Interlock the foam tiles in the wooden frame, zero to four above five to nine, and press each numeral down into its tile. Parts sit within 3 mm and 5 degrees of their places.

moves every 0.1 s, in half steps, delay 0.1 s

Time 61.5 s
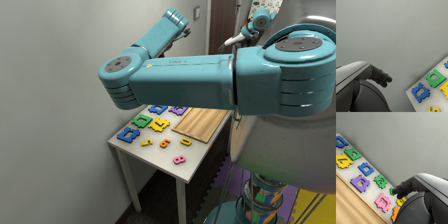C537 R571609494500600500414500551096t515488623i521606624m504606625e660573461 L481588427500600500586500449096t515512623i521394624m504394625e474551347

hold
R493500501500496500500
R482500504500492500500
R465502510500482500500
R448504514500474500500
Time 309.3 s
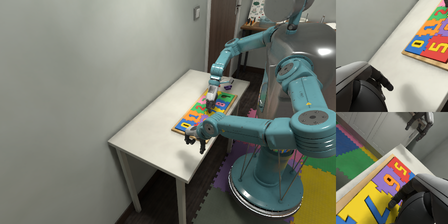C537 R551682492502600498446500416022t515521625i515572625m506544572e598625576 L517663404499600500568500426042t515492624i515414626m506456574e580587339

Ri500502500m500500501
hold
Rm500500502
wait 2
R499496489
R499494477
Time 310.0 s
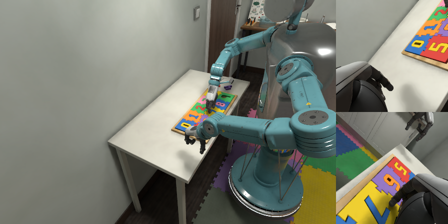C537 R551682492502600498446500416026t515518625i515575625m506543574e598625576 L517663404499600500568500426042t515492624i515414626m506456574e580587339

R498496472
R499500475
R499504486
R501508496
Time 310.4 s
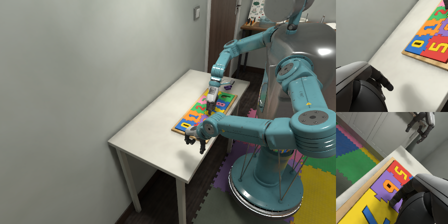C537 R551681487502600498446500416026t515518625i515575625m506543574e595626572 L517663404499600500568500426042t515492624i515414626m506456574e580587339

R501508499
hold
R500494500
R501482501i500501500
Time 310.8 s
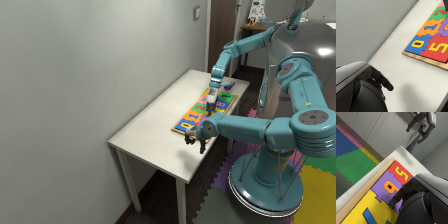C537 R551682486502600498446500416026t515518625i515575625m506543574e595627572 L517663404499600500568500426042t515492624i515414626m506456574e580587339

R500472500
R500472500
R500484500
hold
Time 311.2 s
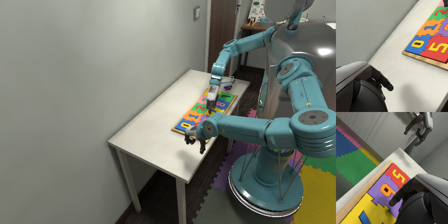C537 R551677486502600498446500416027t515518625i515576625m506543574e594625572 L517663404499600500568500426042t515492624i515414626m506456574e580587339

hold
R505494510500498500500t500497500i500503500
R511488521500494500500t500496500i500504500
R522486538500488500500
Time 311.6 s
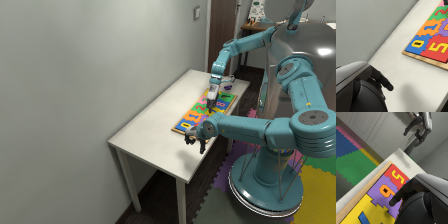C537 R552676488502600498447500415029t515517625i515577625m506544574e596623575 L517664404499600500568500426042t515492624i515414626m506456574e580587339

R530490556500482500500
R543494578500476500500
R552496592499470501500
R557498599499468501500
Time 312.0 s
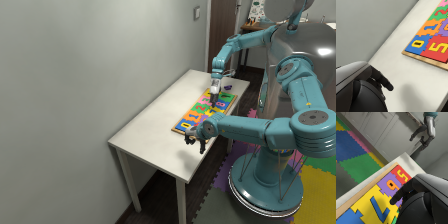C537 R559674501502600498460499408032t515514625i515580625m506544574e607617587 L517664404499600500568500426042t515492624i515414626m506456574e580587339

R558500603499468499500
R558500603499468499500
R558500603500466500500e581466535
R560502604500466500500e575466527
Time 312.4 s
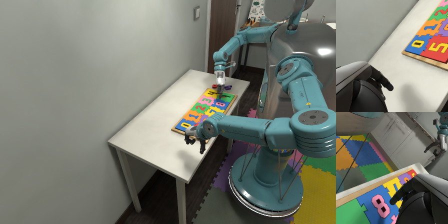C537 R570673520501600497480498402032t515514625i515580625m506544574e622612595 L517664404499600500568500426042t515492624i515414626m506456574e580587339

R557502604500466500500
R558510603500468500500
R555518597500470500500
R549528584501472499500
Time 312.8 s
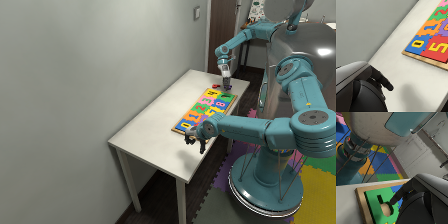C537 R584674545500600497506497400032t515514625i515580625m506544574e641605599 L517663404499600500568500426042t515492624i515414626m506456574e580587339

R539534567501478499500
R525530547501486499500
R516522527501490499500
R508512512
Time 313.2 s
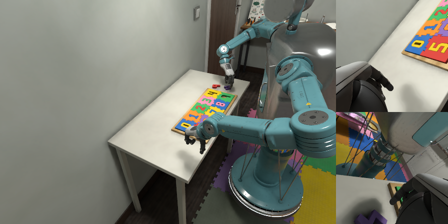C537 R591680558500600497520497402033t515514625i515580625m506544574e644605599 L517663404499600500568500426042t515492624i515414626m506456574e580587339

R502506504
hold
hold
R500508500t500504500i500497500
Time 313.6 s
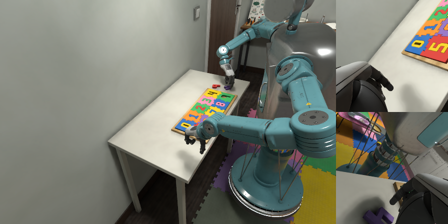C537 R592682559501600497522497402032t515514625i515580625m506544574e644605599 L517663404499600500568500426042t515492624i515414626m506456574e580587339

R500516500t500506500i500495500
R500518500t500506500
R500516500t500505500i500495500
Rt500504500i500496500
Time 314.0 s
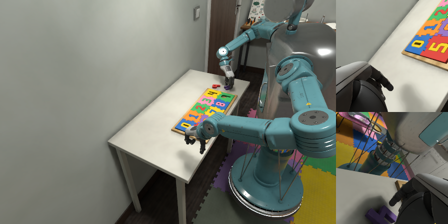C537 R592684559501600497522497402026t515519625i515576625m506544574e644606599 L517663404499600500568500426042t515492624i515414626m506456574e580587339

Rt500504500i500496500
Rt500504500i500496500
Rt500505500i500496500
Rt500502500i500499500
hold
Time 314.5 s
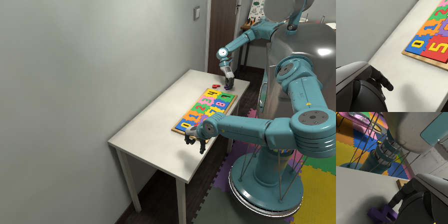C537 R592685559501600498522497402018t515524625i515571625m506544574e643607599 L517663404499600500568500426042t515492624i515414626m506456574e580587339

Rm500500499
Rt500502499i500497499m500500498
hold
R500498500i500497500
R500480500i500498500
R499458499500502500500
R493450496500506500500
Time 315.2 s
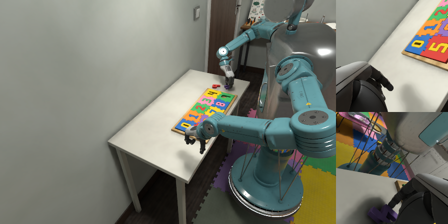C537 R592682558501600497522497402018t515524624i515570625m506543572e644606599 L517663404499600500568500426042t515492624i515414626m506456574e580587339

R485456492500510500500
R472470483500520500500
R457480473500532500500
R440490462500544500500e476500500
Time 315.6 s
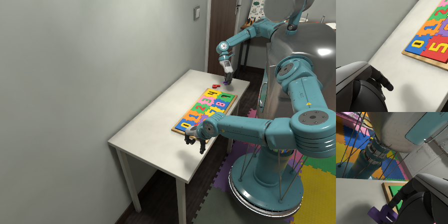C537 R587674556500600498510498401017t515524624i515570625m506543572e645604600 L517663404499600500568500426042t515492624i515414626m506456574e580587339

R428498455500552500500
R422504452499558501500
R424508453499558501500 L500500500
R434512460499550501500
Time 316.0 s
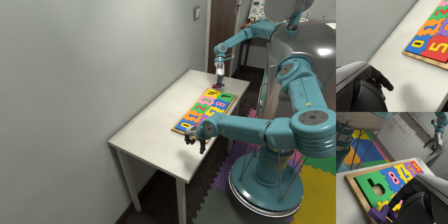C537 R572674546500600498471498404017t515524624i515570625m506543572e639605599 L517664404499600500568500426042t515492624i515414626m506456574e580587339

R446514465499540501500
R462514477500528503500
R478512486500518503500
R490508494
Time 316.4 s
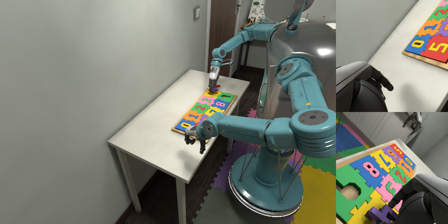C537 R562677540499600498447497415017t515525624i515570625m506543572e632608598 L517663404499600500568500426042t515492624i515414626m506456574e580587339

R497502497500502500500
hold
R500500500
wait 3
R501502501
hold
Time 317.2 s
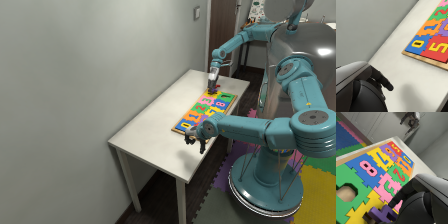C537 R561677539498600498446497416017t515525624i515570625m506543572e631609598 L517663404499600500568500426042t515492624i515414626m506456574e580587339

hold
hold
R500506500
R500512500503500500500
R499516499
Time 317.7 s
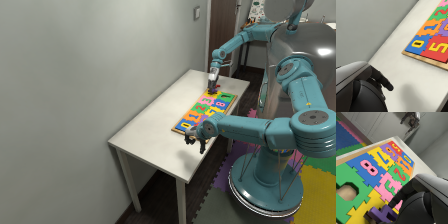C537 R561678540499600498446497416017t515525624i515570625m506543572e631609598 L517663404499600500568500426042t515492624i515414626m506456574e580587339

R499516499
R500512500
R500508500
hold
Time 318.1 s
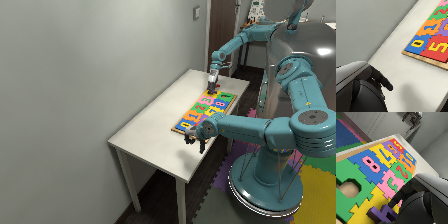C537 R561681539499600499446498416017t515525624i515570625m506543572e630611597 L517663404499600500568500426042t515492624i515414626m506456574e580587339

R500502500
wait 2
Ri500499500
Rt500501500
Rt500499500i500501500
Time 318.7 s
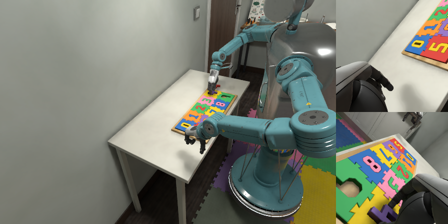C537 R561682539499600499446498416017t515525624i515570625m506543572e630611597 L517663404499600500568500426042t515492624i515414626m506456574e580587339

Rt500498500i500501500
Rt500497500i500502500
Rt500497500i500503500
Rt500496500i500503500
hold
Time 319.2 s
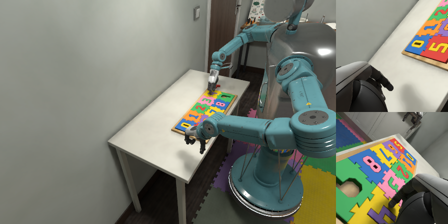C537 R561682539499600499446498416021t515522624i515573625m506543572e630611597 L517663404499600500568500426042t515492624i515414626m506456574e580587339

hold
Ri500501500
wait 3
R497498495
R492494488
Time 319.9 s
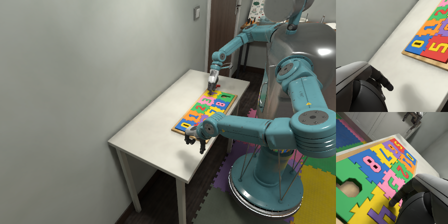C537 R561682539499600499445498416025t515519624i515575625m506543572e630611597 L517663404499600500568500426042t515492624i515414626m506456574e580587339

R489494485t500499500m500500501
R489498485
R494504492m500500502
R498508496e493498499
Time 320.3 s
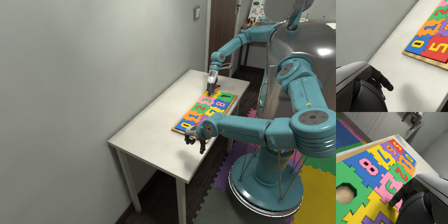C537 R559681536499600499446498416025t515519624i515575625m506543573e627612596 L517663404499600500568500426042t515492624i515414626m506456574e580587339

R500508500
R500502500
R500492500
R500480500t500499500
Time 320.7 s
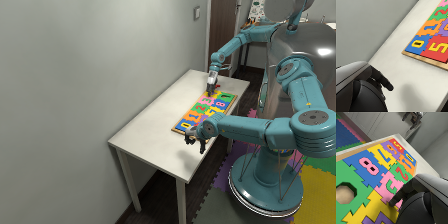C537 R559681536499600499446498416026t515519624i515575625m506543574e626611596 L517663404499600500568500426042t515492624i515414626m506456574e580587339

R500472500
R500474500
R500484500
hold
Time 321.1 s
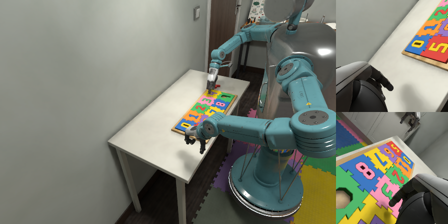C537 R559677536498600499445498416026t515518624i515575625m506543574e627610597 L517663404499600500568500426042t515492624i515414626m506456574e580587339

hold
R500500500
R501500501t500497500i500503500
R505494510500498500500t500496500i500504500
R508490521500494500500i500504500
R515488540500488500500
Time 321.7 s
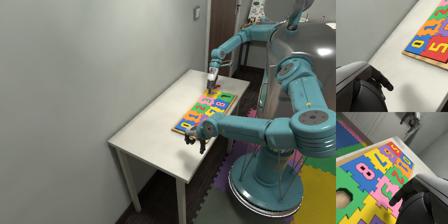C537 R559676537499600499446498416029t515516624i515577625m506543574e628609597 L517663404499600500568500426042t515492624i515414626m506456574e580587339

R523492558499480499500
R533502577499474499500
R535514590500472500500
R533526583500472500500
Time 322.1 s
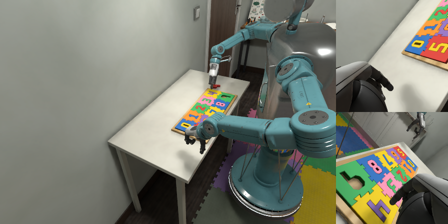C537 R565675552499600498460498408032t515514624i515579625m506543574e637606599 L517663404499600500568500426042t515492624i515414626m506456574e580587339

R528532568500476500500
R520528547500484500500
R512522529500490500500
R505512512
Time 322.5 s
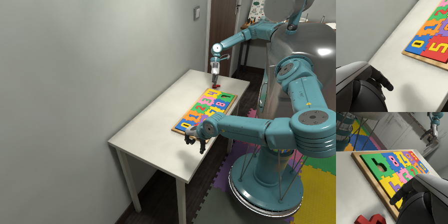C537 R570680564499600497473497404032t515514624i515579625m506543574e639607599 L517663404499600500568500426042t515492624i515414626m506456574e580587339

hold
hold
R500500500
hold
R499506501t501506500i500495500
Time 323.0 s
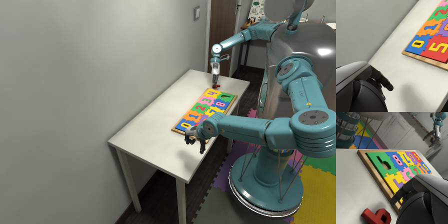C537 R571682565499600497475497403032t515514624i515579625m506543574e639608599 L517663404499600500568500426042t515492624i515414626m506456574e580587339

R497514500
R499518499t500505500i500495500
R499518499t500504500i500495500e490500499
R500514500500502500500t500503500i500495500
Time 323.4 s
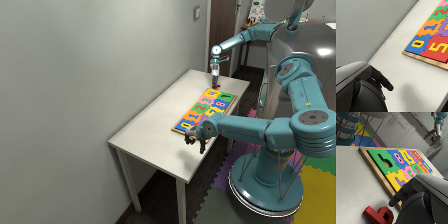C537 R570685565499600497475497403024t515520624i515574625m506543574e637609598 L517663404499600500568500426042t515492624i515414626m506456574e580587339

Rt500503500i500495500
Rt500503500i500495500
Rt500503500i500495500
Rt500501500i500498500
Rm500500499
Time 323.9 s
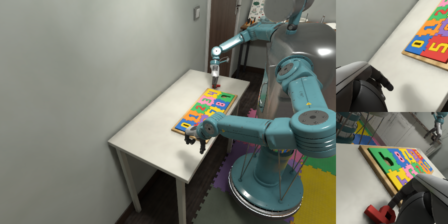C537 R570686565499600497475497403019t515522624i515569626m506543574e637609598 L517663404499600500568500426042t515492624i515414626m506456574e580587339

R500496500
R500478500m500500498
R500458497t500503500i500497500
R502452489500502500500
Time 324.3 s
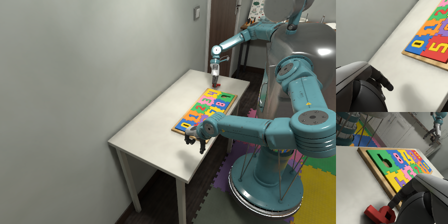C537 R570683565499600497474497403019t515522624i515569626m506544573e637608599 L517663404499600500568500426042t515492624i515414626m506456574e580587339

R505458473499506499500
R510470450500512500500i500498499
R515484425500518500500
R523496402501526499500
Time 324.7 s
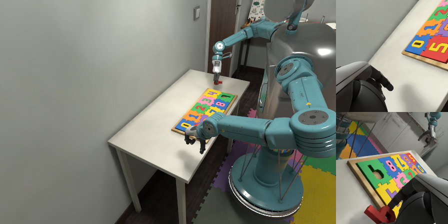C537 R572675557499600498468498405018t515523625i515568626m506543572e641605600 L517663404499600500568500426042t515492624i515414626m506456574e580587339

R525504388500528500500
R523510392499526501500
R519512410497522500500
R513512440497516500500
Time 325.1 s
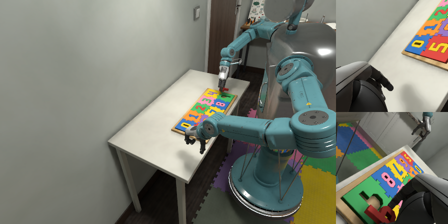C537 R577676535499600499451498413018t515523625i515568625m506543572e642606599 L517663404499600500568500426042t515492624i515414626m506456574e580587339

R508508464499510501500
R505504483
hold
hold
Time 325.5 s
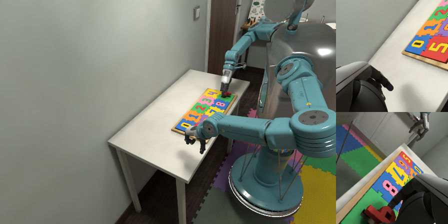C537 R578677528498600498446497416018t515523625i515568625m506543572e639609599 L517663404499600500568500426042t515492624i515414626m506456574e580587339

hold
R497506500500500497500e487496499
R496512499501500496500e483500498
R496516499503500497500
R500518500
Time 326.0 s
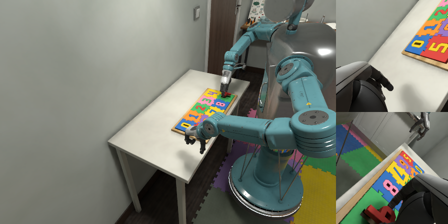C537 R578679528500600498446498416018t515523625i515568625m506543572e637609598 L517663404499600500568500426042t515492624i515414626m506456574e580587339

R500514500
R500510500
hold
hold
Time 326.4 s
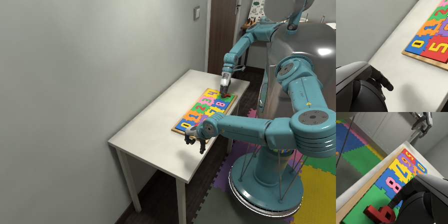C537 R578682528500600499446499416018t515523625i515568625m506543572e636611598 L517663404499600500568500426042t515492624i515414626m506456574e580587339

Rt500501500
Ri500499500
Rt500499500i500501500
Rt500498500i500502500
Rt500497500i500502500
Rt500497500i500503500
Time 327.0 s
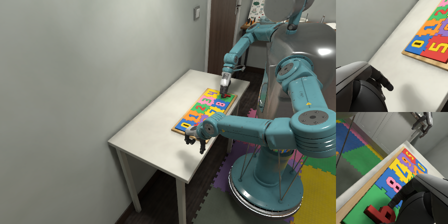C537 R578682528500600499446499416019t515522625i515569625m506543572e636611598 L517663404499600500568500426042t515492624i515414626m506456574e580587339

Rt500494500i500506500
Rt500494500m500500501
Rm500500502
Rt500497500
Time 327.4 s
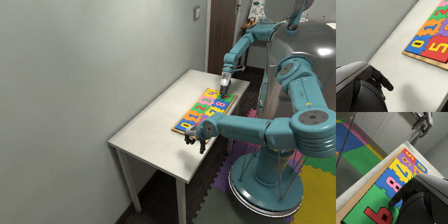C537 R578682528500600499446499416027t515517625i515575626m506543572e636611598 L517663404499600500568500426042t515492624i515414626m506456574e580587339

hold
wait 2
R497498492
R492494485
R492494482t500502500
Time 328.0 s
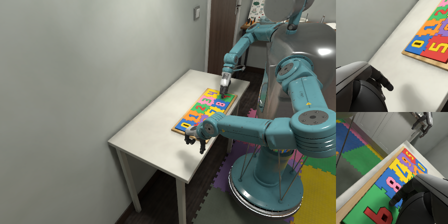C537 R577682527500600499446499416029t515515625i515576626m506543574e635611598 L517663404499600500568500426042t515492624i515414626m506456574e580587339

R492498482
R495506488
R498510496t500502500
R500508500t500501500
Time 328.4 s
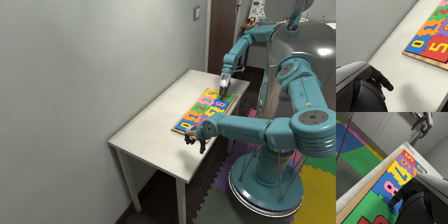C537 R576681524500600499446499416028t515517625i515576626m506543574e633613597 L517663404499600500568500426042t515492624i515414626m506456574e580587339

hold
R501494501t500501500
R501482501
R500474500
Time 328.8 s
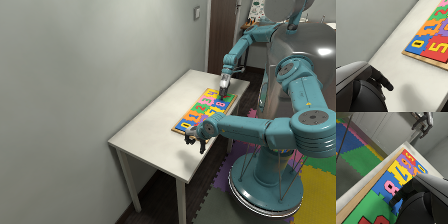C537 R576681524500600499446499416027t515518625i515576625m506543574e633612597 L517663404499600500568500426042t515492624i515414626m506456574e580587339

R501474499
R500484500
hold
hold
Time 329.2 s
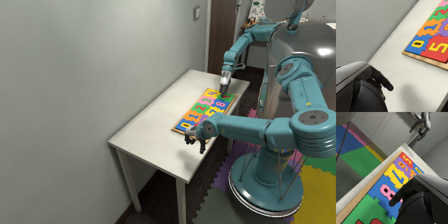C537 R576677524500600499446499416026t515518625i515576625m506543574e633611598 L517663404499600500568500426042t515492624i515414626m506456574e580587339

hold
R498474509
R494450522500504500500
R488444540500508500500
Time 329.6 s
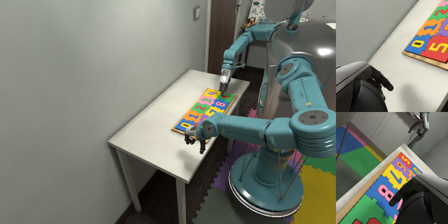C537 R575671526500600499445499417026t515518625i515576625m506543574e635608598 L517663404499600500568500426042t515492624i515414626m506456574e580587339

R485454562501512499500
R482468583501518499500
R483480600500524500500
R488490610500530500500
